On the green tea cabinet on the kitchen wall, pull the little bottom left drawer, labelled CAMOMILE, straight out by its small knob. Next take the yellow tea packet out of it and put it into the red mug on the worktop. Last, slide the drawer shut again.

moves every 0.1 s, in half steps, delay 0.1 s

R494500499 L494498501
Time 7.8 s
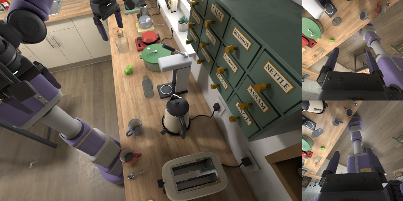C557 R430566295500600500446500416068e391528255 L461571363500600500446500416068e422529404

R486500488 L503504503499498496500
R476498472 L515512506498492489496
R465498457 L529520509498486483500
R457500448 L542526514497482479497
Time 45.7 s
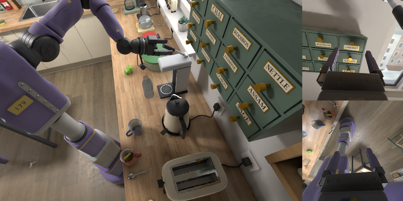C557 R402582256500600500445500416068e358560231 L509603380595526520480500598068e432556401

hold
hold
hold
hold
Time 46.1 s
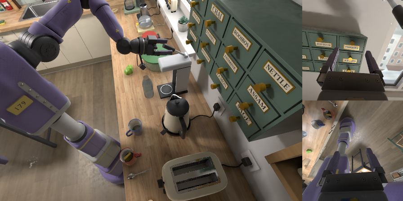C557 R402582256500600500445500416068e358560231 L509603380595526520480500598068e432556401

hold
hold
hold
hold
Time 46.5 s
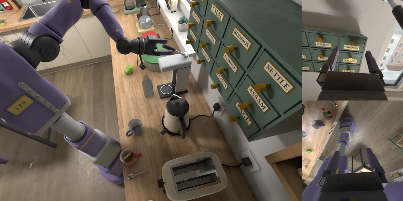C557 R401582256500600500445500416068e358560231 L509603380595526520480500598068e432556401

done
